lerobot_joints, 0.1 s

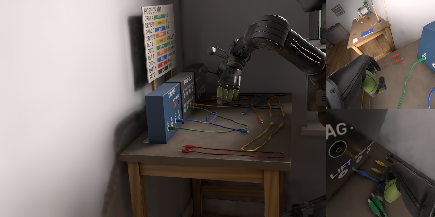R joints 111 37 -127 103 -106 90 -27, 508 -287 2, 18 1 -98, 8 -100 0, 5, tips 18 32 106, 18 61 107, 7 43 74, -10 40 66, -22 39 59. L joints 137 45 -126 126 -88 104 -17, 399 282 137, 24 0 -97, 1 -100 0, 9, tips 18 -30 107, 18 -64 108, 7 -43 74, -10 -40 66, -21 -39 59. Torso joints 257. Base. Camera 142 1651 504, 32 -91 -26, -95 -31 -7
{"right_j1.pos": 111.2, "right_j2.pos": 37.1, "right_j3.pos": -127.4, "right_j4.pos": 102.8, "right_j5.pos": -106.4, "right_j6.pos": 90.0, "right_j7.pos": -26.9, "right_grip.pos": 5, "right_thumb_x.pos": 17.7, "right_thumb_y.pos": 32.4, "right_thumb_z.pos": 106.2, "right_index_x.pos": 18.3, "right_index_y.pos": 61.5, "right_index_z.pos": 107.3, "right_middle_x.pos": 6.6, "right_middle_y.pos": 43.3, "right_middle_z.pos": 74.3, "right_ring_x.pos": -9.9, "right_ring_y.pos": 40.3, "right_ring_z.pos": 65.9, "right_little_x.pos": -21.7, "right_little_y.pos": 39.2, "right_little_z.pos": 59.4, "left_j1.pos": 136.8, "left_j2.pos": 44.8, "left_j3.pos": -125.5, "left_j4.pos": 126.1, "left_j5.pos": -88.1, "left_j6.pos": 103.8, "left_j7.pos": -17.1, "left_grip.pos": 9, "left_thumb_x.pos": 17.5, "left_thumb_y.pos": -30.2, "left_thumb_z.pos": 106.6, "left_index_x.pos": 17.6, "left_index_y.pos": -64.3, "left_index_z.pos": 107.8, "left_middle_x.pos": 6.5, "left_middle_y.pos": -43.4, "left_middle_z.pos": 73.9, "left_ring_x.pos": -10.0, "left_ring_y.pos": -39.8, "left_ring_z.pos": 65.9, "left_little_x.pos": -21.5, "left_little_y.pos": -38.7, "left_little_z.pos": 59.2, "t1.pos": 256.7, "forward.pos": 0.0, "left.pos": 0.0, "turn_left.pos": 0.0}

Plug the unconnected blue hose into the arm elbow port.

{"right_j1.pos": 109.3, "right_j2.pos": 37.9, "right_j3.pos": -125.3, "right_j4.pos": 102.7, "right_j5.pos": -107.8, "right_j6.pos": 91.2, "right_j7.pos": -27.1, "right_grip.pos": 6, "right_thumb_x.pos": 17.7, "right_thumb_y.pos": 31.9, "right_thumb_z.pos": 106.5, "right_index_x.pos": 18.3, "right_index_y.pos": 61.9, "right_index_z.pos": 107.6, "right_middle_x.pos": 6.6, "right_middle_y.pos": 43.4, "right_middle_z.pos": 74.6, "right_ring_x.pos": -9.9, "right_ring_y.pos": 40.3, "right_ring_z.pos": 66.3, "right_little_x.pos": -21.5, "right_little_y.pos": 39.3, "right_little_z.pos": 59.6, "left_j1.pos": 137.0, "left_j2.pos": 44.8, "left_j3.pos": -125.5, "left_j4.pos": 126.0, "left_j5.pos": -88.0, "left_j6.pos": 103.9, "left_j7.pos": -17.3, "left_grip.pos": 9, "left_thumb_x.pos": 17.0, "left_thumb_y.pos": -29.4, "left_thumb_z.pos": 106.0, "left_index_x.pos": 17.5, "left_index_y.pos": -64.0, "left_index_z.pos": 107.7, "left_middle_x.pos": 6.5, "left_middle_y.pos": -43.9, "left_middle_z.pos": 73.2, "left_ring_x.pos": -10.0, "left_ring_y.pos": -39.8, "left_ring_z.pos": 66.0, "left_little_x.pos": -20.9, "left_little_y.pos": -39.0, "left_little_z.pos": 59.4, "t1.pos": 255.5, "forward.pos": 0.0, "left.pos": 0.0, "turn_left.pos": 0.0}
